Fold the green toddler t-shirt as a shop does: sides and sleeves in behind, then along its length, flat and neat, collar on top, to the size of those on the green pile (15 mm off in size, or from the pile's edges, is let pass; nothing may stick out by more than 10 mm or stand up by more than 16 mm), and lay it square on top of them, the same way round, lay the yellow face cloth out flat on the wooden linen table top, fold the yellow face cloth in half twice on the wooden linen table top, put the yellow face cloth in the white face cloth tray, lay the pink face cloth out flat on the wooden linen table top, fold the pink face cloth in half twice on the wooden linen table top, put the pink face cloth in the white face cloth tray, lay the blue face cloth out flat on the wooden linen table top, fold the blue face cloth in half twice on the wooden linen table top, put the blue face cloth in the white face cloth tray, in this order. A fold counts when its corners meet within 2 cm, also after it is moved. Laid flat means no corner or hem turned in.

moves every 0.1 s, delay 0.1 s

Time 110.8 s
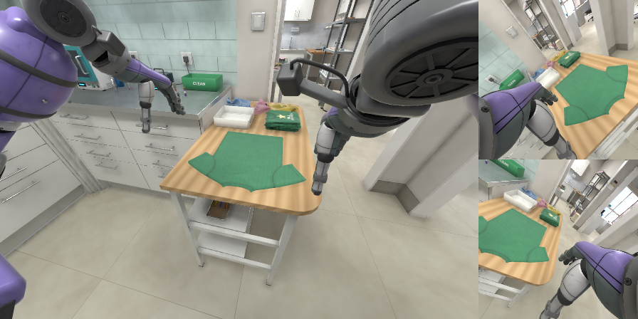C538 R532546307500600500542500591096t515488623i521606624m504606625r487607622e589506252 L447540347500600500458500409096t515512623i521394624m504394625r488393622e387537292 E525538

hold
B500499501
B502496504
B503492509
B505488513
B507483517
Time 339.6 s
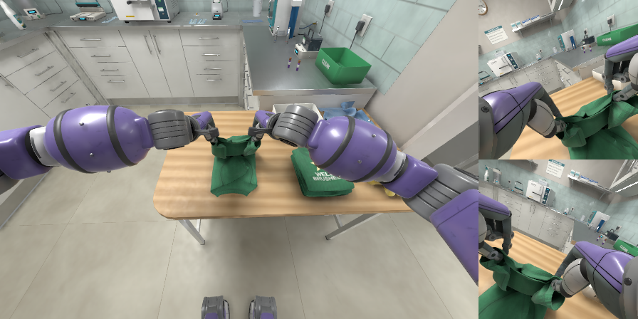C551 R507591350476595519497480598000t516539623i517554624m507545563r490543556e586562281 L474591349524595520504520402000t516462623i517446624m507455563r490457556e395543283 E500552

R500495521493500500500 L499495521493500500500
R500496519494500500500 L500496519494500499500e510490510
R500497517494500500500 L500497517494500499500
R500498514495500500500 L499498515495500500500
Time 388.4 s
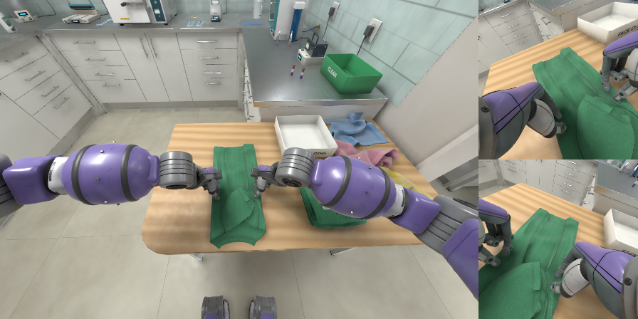C551 R509620312475593474499527596002t515534625i516559625m506544575r490540567e590572269 L476621310524593473501472404002t515466625i516441625m507457574r490460566e393552279 E500552

R500501488 L500502489
R499502488 L500500489i500499500
R500501489 L500499490
R500501490 L501499491
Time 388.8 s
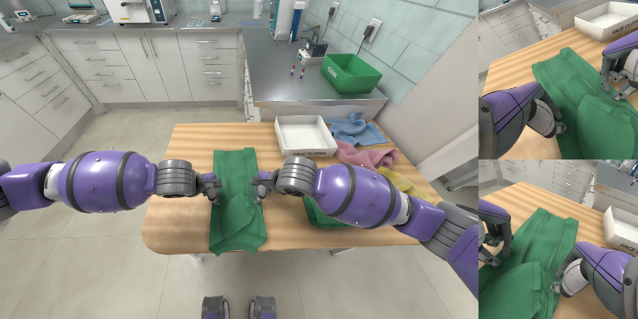C551 R509621307475593474500527596002t515534625i516559625m506544575r490540567e591573266 L476621305524593473500472404002t515466625i516441625m507457574r490460566e392553277 E500552

R501501492499501499500 L500500492500501500500
R501500493 L500500493
R500500494 L500500495
Ri500501501
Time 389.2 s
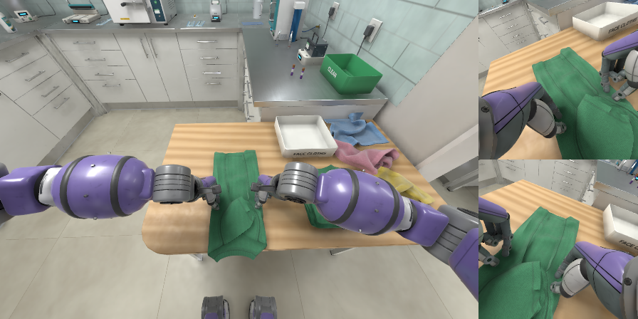C551 R509621304475593474501527596002t515534625i516559625m506544575r490540567e592573265 L476621302524593473499472404003t515466625i516440625m507457574r490460566e392553276 E500552

hold
hold
hold
L500500499
R500501498 L500500498
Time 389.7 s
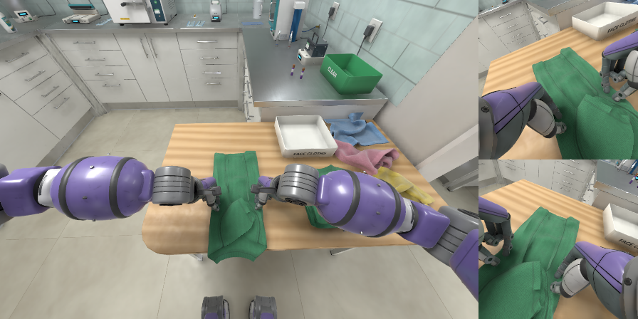C551 R509621303475593474501528596002t515534625i516559626m506544575r490540567e592573265 L476621302524593473499472404003t515466625i516440625m507457574r490460566e392554276 E500552

R500501495 L500501496i500501500
R500500493 L501501494
R500500493i499502500 L501501493
R501500493i499502499 L501501493
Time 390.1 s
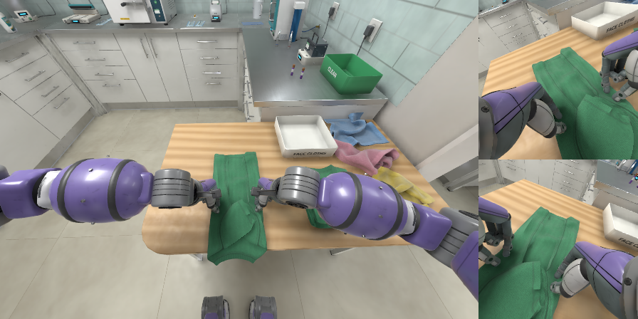C551 R509621301476593474501527596002t515534625i516559626m506544575r490540567e592573264 L476621300524593473499472404002t515466625i516441625m507457574r490460566e392554276 E500552

R500500494500501500500 L500500494500501500500
R500500495 L500500495
R500500496 L500500496
Rt500503499i500499500m500500499r500500499
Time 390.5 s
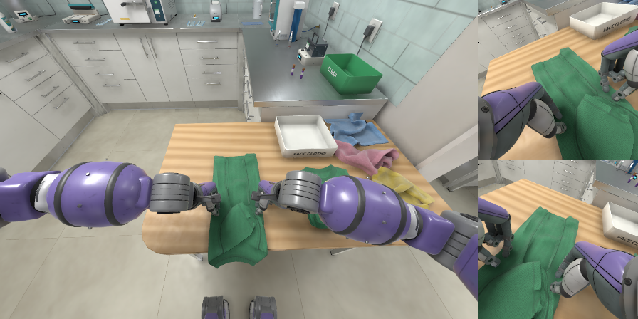C551 R509621299475593474502527596003t515534625i516560625m506544575r490540567e593574263 L477621297523593473498472404002t515466625i516441625m507457574r490460566e391554275 E500552

Rt500508498i501494499m500500497r500500498
Rt501511496i502491497r500500497 Li500499501
Rt500508497m500500497r500500497
Rt500503499i500498499m500500497r500500497 Li499499500
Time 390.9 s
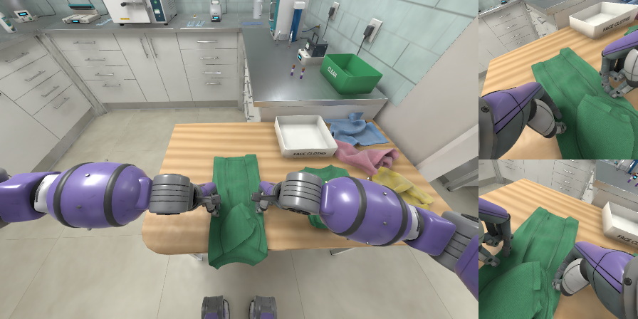C551 R509621298475593474502528596000t516542622i517554623m506544572r490540564e593574263 L477621297523593473499472404002t515466625i516441626m507457574r490460566e391555275 E500552

Rm500500497r500500497
R500498500i500498500m500500497r500500497 L499498500
R501493500t500501500i500499500m500500497r500500497 L499493500
R501488501t500500501 L498488501t500501500i500498500
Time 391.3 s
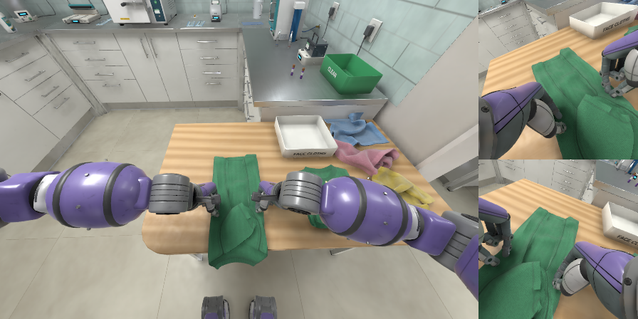C551 R509620298475593474502528596000t515542622i517554624m507544568r490540560e593574263 L476620297523593473499472404003t515466625i516440626m507457574r490460566e391554275 E500552

R502485502t500497501i500502501m500500501r500500502 L498485502i500499500
R502486504501500500500t500493501i499505501m500501503r500500505 L498486503t500502500i500499500
R501489506502499500500t500492501i499506501m500499507r500499506 L499489506502499500500
R500492510503499500500t500492501i499506501m500498504r500500505 L498492509503499500500t500502500i500498500
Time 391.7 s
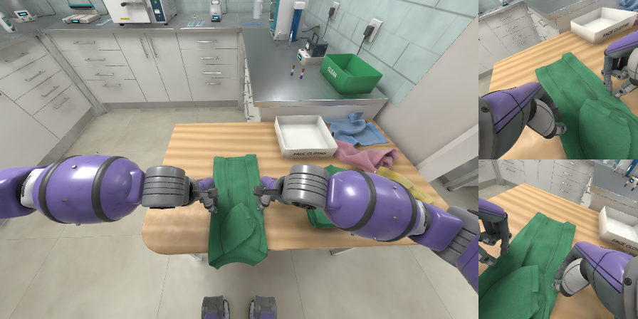C551 R510615299475594475502527596000t515537623i516558625m507545570r490540563e593572264 L476615298523593473499473404004t515467625i516439626m507456574r490460566e390552275 E500552

R499493515503499500500m500499503 L499493514503499500500
R498494520503498500500t500497500i500503500 L499494520504498500500t500502500i500498500
R497494526504498500500 L500494526504498500500
R497495529504498501500t500498500i500502500 L500495529504499500500t500502500i499498500e504494507
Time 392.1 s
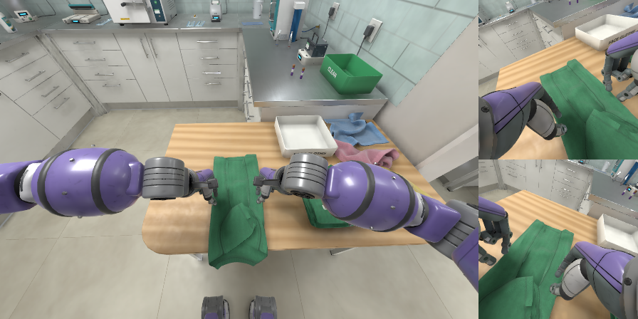C551 R509612308476595479499522598007t515531624i516563625m507543574r490540566e592571267 L475612306524595479501478402008t515469625i516438626m507456574r490460566e390550276 E500552

R496495532505498501500 L500495532504499500500e505494508
R497496533505499500500t500498500i499502500 L500497533505498500500t500502500i499497500e506496508
R497498532505499500500t500498500 L500498532505498499500i500498500e506498507
R498499531504499500500t500498500i500502500 L500499530505499499500i500498500
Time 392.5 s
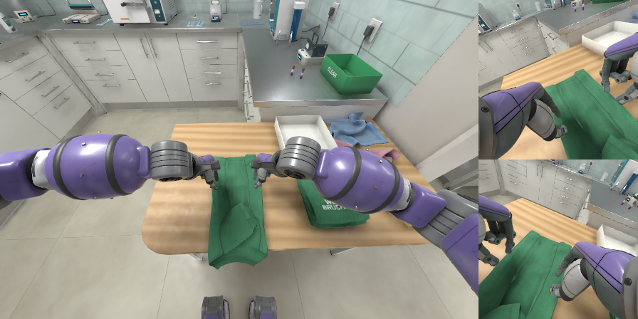C551 R508610319476596484497516599009t515529624i515564625m507543574r490540566e590570271 L475611318524596484503483401010t515471625i515436626m507456574r490460566e392549278 E500552

R498500529504499500500 L500499529504499500500t500501500
R498500527t500499500i500502500e493496510 L499501527503499500500t500501500
R498501526503500500500e493496510 L499501526503500500500i500499500
R498502526503500500500t500499500 L499502526503500500500t500502500i500498500
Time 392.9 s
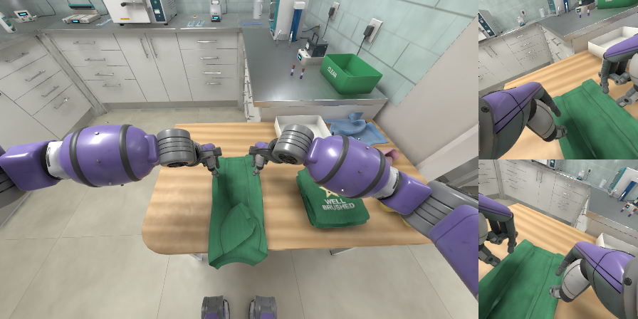C551 R507610331476596487496512599012t515528624i515566625m507543574r490540566e586569275 L475610330525596489504488401012t515472625i515434626m507456574r490460566e394549281 E500552

R499503524503500500500 L499503524
R499502524t500498500i500501500 L500503523502500500500
R499503523502501501500 L500503522503500500500
R499504521503501501500 L499504521
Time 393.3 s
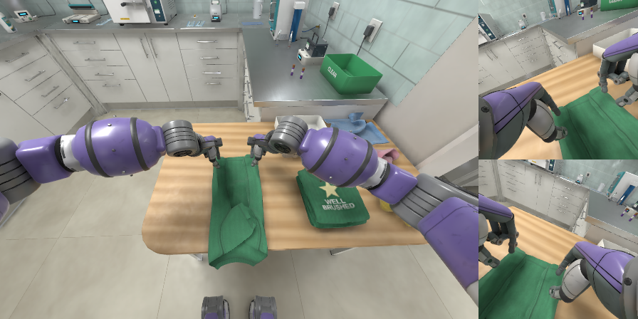C551 R507611341476597490496509600013t515526624i515567625m507543574r490540566e583568279 L475611340525597492504491400015t515474625i515433626m507456574r490460566e397549284 E500552

R500504519503500500500 L499504519502500500500e507499506
R500504517i499501500 L499504517502500500500i500499500
R499504514501500500500 L500503514502500500500
R500503511i500501500 L499503511
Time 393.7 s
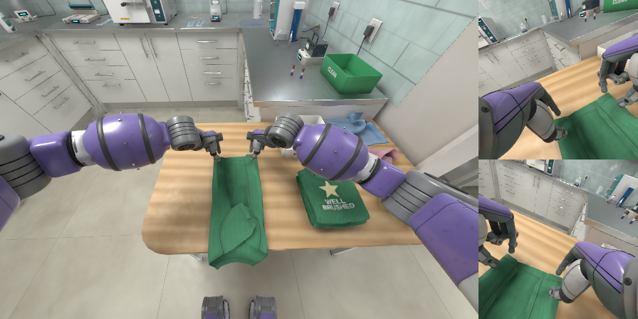C551 R506613349476597493496506600015t515526624i515568625m507543574r490540566e580569281 L475613347525597495504494400015t515474625i515432626m507456574r490460566e400549286 E500552

R500501506501500500500
hold
hold
hold
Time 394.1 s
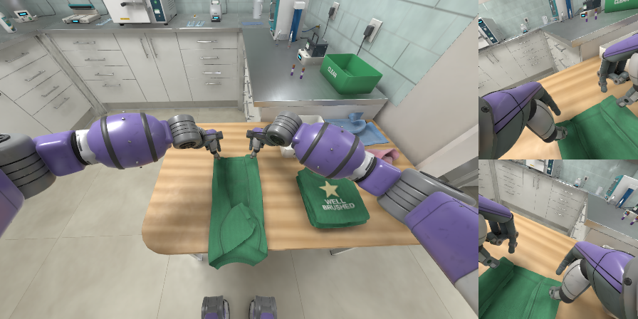C551 R506613351476597494496505600015t515526624i515568625m507543574r490540566e578569282 L474613350525597496504494400015t515474625i515432626m507456574r490460566e401549286 E500552

hold
R500503501 L500503500
R500506501499500500500 L500506501499500500500
R500509501497500500500 L501509501498500500500
R501510501497500500500 L501511501497500500500
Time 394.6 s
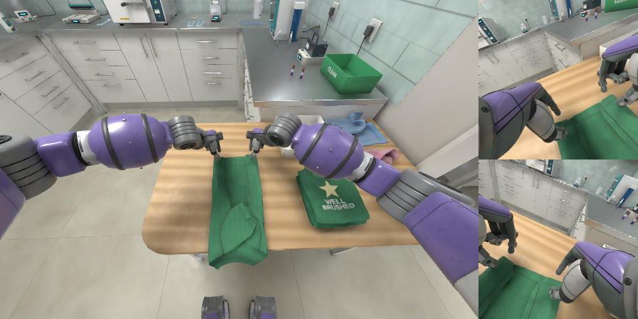C551 R506615351476597493496506600015t515526624i515568625m507543574r490540566e577569282 L474615350525597495504494400015t515474625i515432626m507456574r490460566e402550287 E500552

R501511502497501499500 L500511501497500500500
R500511501497500499500 L500511501497500501500
R500509501498500500500 L500509501
R500507501498500500500 L500508500498500500500
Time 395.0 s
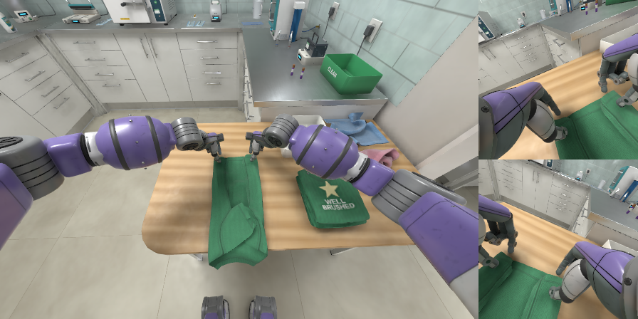C551 R506619352476596489496511599015t515526624i515568625m507543574r490540566e576570282 L475620350524597491504489401015t515474625i515432626m507456574r490460566e404552287 E500552

R501505501 L500504500
L500502500
hold
hold
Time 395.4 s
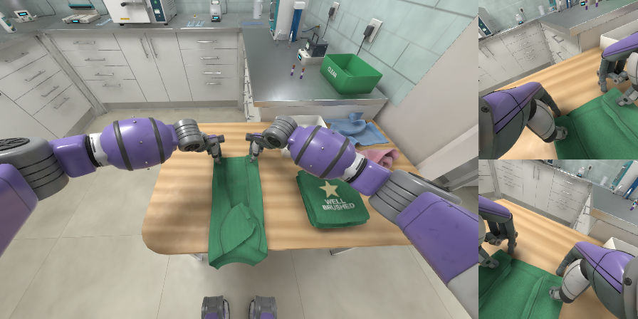C551 R507621352476596487496512599015t515526624i515568625m507543574r490540566e575570282 L475621350524596489504488401015t515474625i515432626m507456574r490460566e404552287 E500552

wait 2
R499501500 L500501500
R499502500 L500502500
R499503499 L501503500
R499503499 L501503500
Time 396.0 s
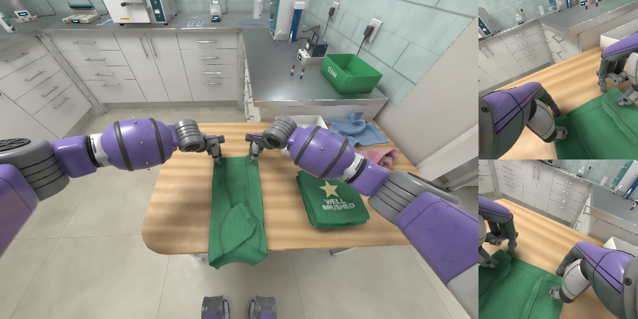C551 R506622352476596487497512599015t515526624i515568625m507543574r490540566e575571282 L475622350524596489504488401015t515474625i515432626m507456574r490460566e405553288 E500552

R499503500 L501503499t501501500
R499503500
L500503499
Rt500499501
R500503499i499501501
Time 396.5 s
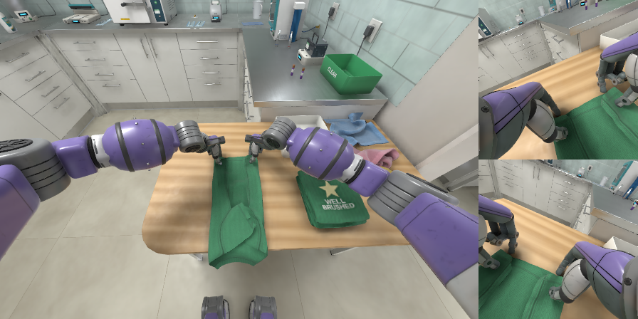C551 R506622352476596488497512599015t515525624i515568625m507543574r490540566e575571282 L475622350524596490504489401016t515475625i515432625m507456574r490460566e405553288 E500552

hold
Li499499500
Rt501500500 L501504499
Lt499501499
Ri500502501
hold
Ri500502500
Rt500502500i500501500 Lt500499500i500501500
L500503498i501502500
R500503498t500503499i500498500 Lt501494500i501507499m500500498r500500498
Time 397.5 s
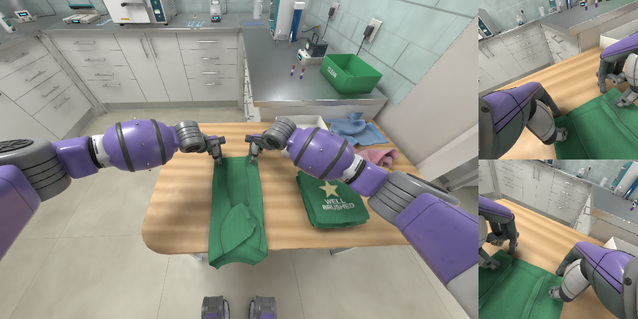C551 R506622352476596488496511599014t515526625i515567625m507543574r490540566e575571282 L475622350524597490504489401016t515475624i515432625m507456574r490460566e405553288 E500552

Rt500506499i500495499r500500499 L500503497t501490498i502511497m500500497r500500497
R500503497t500510498i501490498m500500497r500500497 Li501509498m500500497r500500497
R500503497t501514496i502487496 L499501498t501489497i501509497m500500497r500500497
R500502498t501513496i502489496m500500497r500500497 L500502498m500500497r500500497
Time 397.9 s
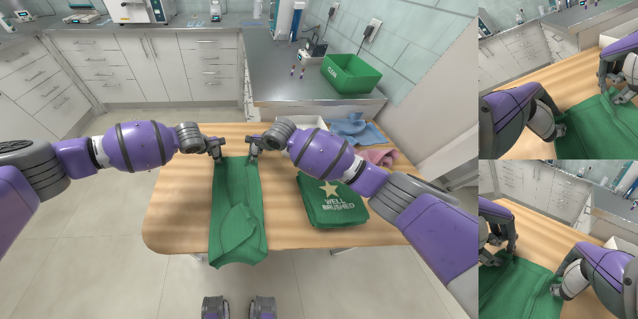C551 R506622351476596488496512599004t516532624i516560624m507543572r490540565e575571282 L475622349524596490504488401003t516467622i517442623m507457571r490460563e405553287 E500552

R500502498i501493498m500500497r500500497 Lt500498500i500501500m500500497r500500497
R500502498t500505499m500500497r500500497 L501502499t499503502i499497502m500500497r500500497
R500502498t500503500i500497500m500500497r500500497 L500502498t500501501i500499501m500500497r500499497
R500502498t500506499i501495499m500500497r500501497 L500502497t499499500i500502500m500500497
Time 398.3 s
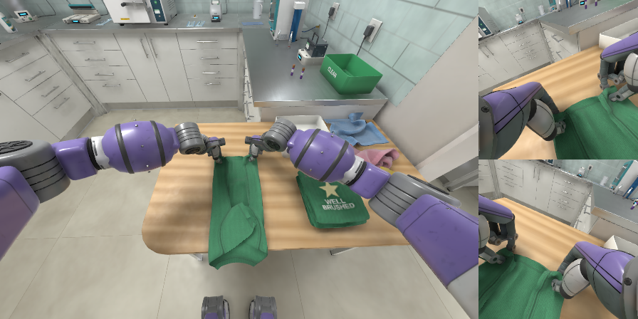C551 R506623350476596488496512599000t516540622i517555623m507543568r490540560e575571281 L475622349525596490504488401000t516463622i516443623m507456567r490459559e404553287 E500552

R500503498t500506498i501493498m500500497 Lt500497500i501505499m500500497r500499498
R500503497t500507498m500500497r500501497 L501503498t500496499i501506498r500499498
Ri501492497m500500497 L501503498t500494499i501508498m500499498
R500503497m500501498r500501498 L500502497t500493498i501509497r500499499
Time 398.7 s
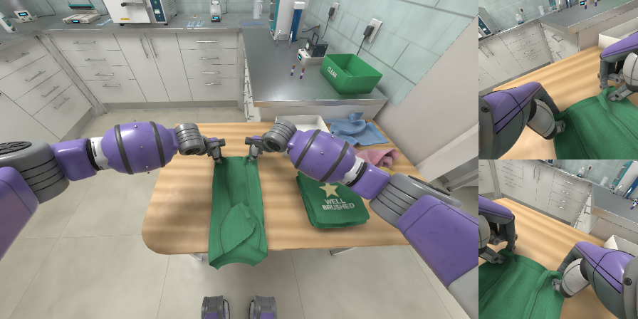C551 R506623350476596488496512599000t516541622i517555623m507544565r490541557e576571281 L475623348525596490504488401000t516462622i517444623m507456564r490458556e404554287 E500552

hold
R500503498t500507498r500502499 L500503498t500493498
R500503498
Li501510497
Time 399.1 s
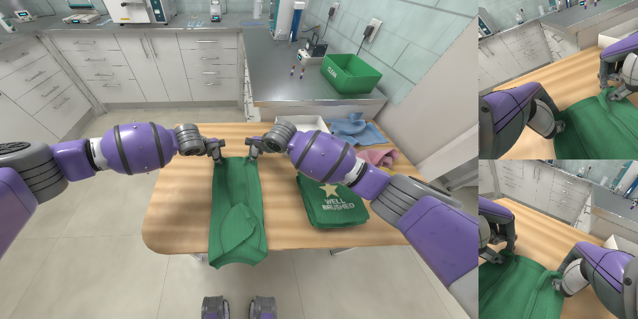C551 R506623349476596488497512599000t516541622i517555624m507544563r490543556e576572281 L475622348525596490504488401000t516461622i516445624m507455563r490457556e404554287 E500552

Lt500492498i502510497
Ri501491497
Li502511496
Lt500492497
hold
Rt500507498
hold
Lt500491497
R500503499t500508497
R500501499i502490496 L501501499
R500499499 L501498498
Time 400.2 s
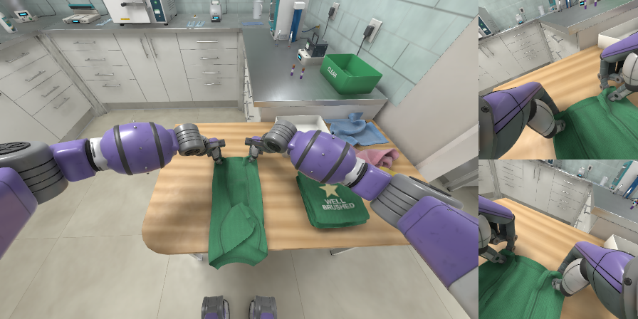C551 R506622349476596488497512599000t516541622i516555624m507544563r490544555e576572281 L475622347525596490504488401000t516461622i517445624m507455563r490457556e404554287 E500552

R500496499 L500495498
R500493498 L500493499500501500500
R500491498t500503499i501494498m500501499 L500491499t500495499i501507498
R499491497t499500500i500498500 L500491498t499499500i500503499
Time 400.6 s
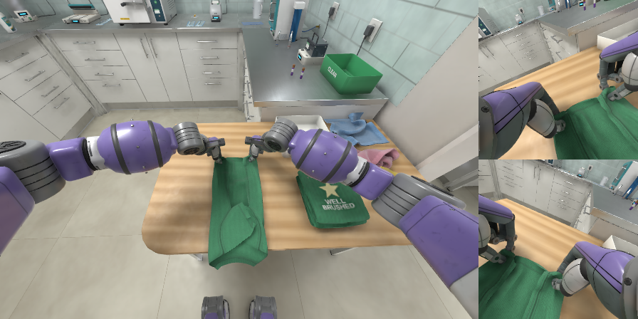C551 R506620348476596487497512599000t516541622i517555624m507545563r490544555e576571281 L475620347524596489503488401000t516461623i517445624m507455563r490457556e403553286 E500552

R499491496m500500501r500499501 L500491496i500504499m500500501r500500501
R500491495501500500500r500499502 L500491496
R501492496i500497499m500499502 L500492495t500497499r500500502
R501493495t500502500 L500493495501500500500m499500501
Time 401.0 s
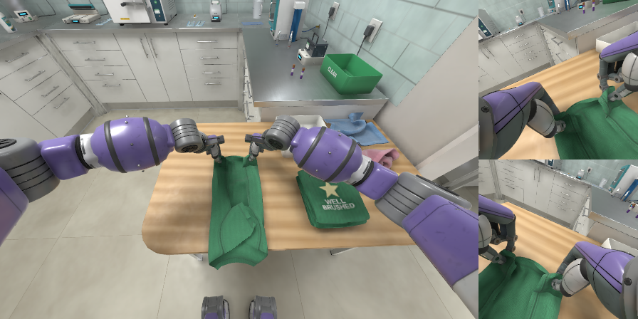C551 R506617347476596489497511599000t516540623i516555624m507545564r490543557e578570281 L475617345524596489503488401000t516462623i516445625m507455564r490457557e402551286 E500552

R500494495 L500494495
R500495496 L500495496
Lm500500501
hold
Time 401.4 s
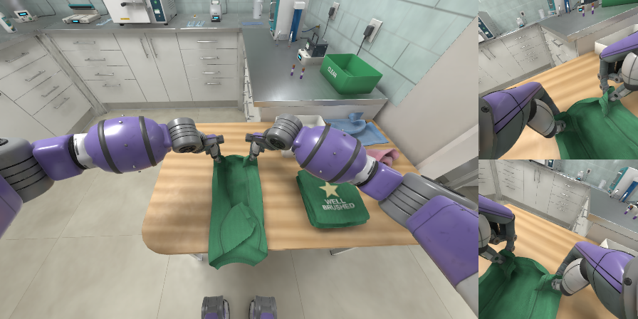C551 R506614345476596489496511599000t516540623i516555624m507544564r490543557e579570280 L475614343524597490503489401000t516462623i516445625m506455565r490457558e400551285 E500552

R500500500i501497499
hold
R500499499 L500499499
R500497497501500500500 L500496497501500500500
R500493494502500500500 L500492494
R500489491502500500500 L500489491502500500500
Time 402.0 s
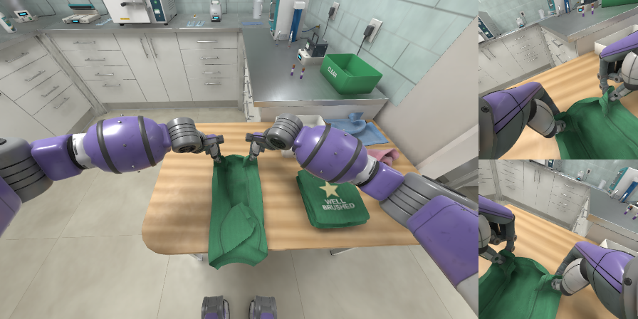C551 R506614345476597489496510599000t516540623i517555624m507544564r490543557e579570280 L475614343524597491503490401000t516462623i516445625m506455565r490457558e400550285 E500552

R501486489502500500500 L501486489502500500500
R501485487502500500500 L500485487502500500500
R501484485503500500500 L500484486503500500500e492493496
R501483484503500500500 L500484484503500500500e492492496
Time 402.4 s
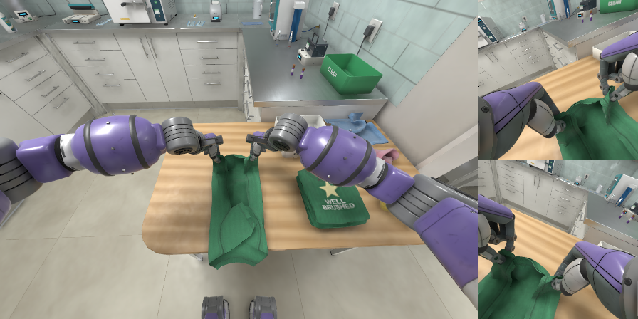C551 R506608340476597493497507600000t516540623i517555624m507544564r490543557e583569278 L475608338524597494503493400000t516462623i516445625m506455565r490457558e396548283 E500552

R500484483503500500500 L501484483503500500500
R501485483503500500500 L501484483504500500500
R501485483504500500500 L500485483504500500500
R501486484504500500500e509495496 L500487484503500500500
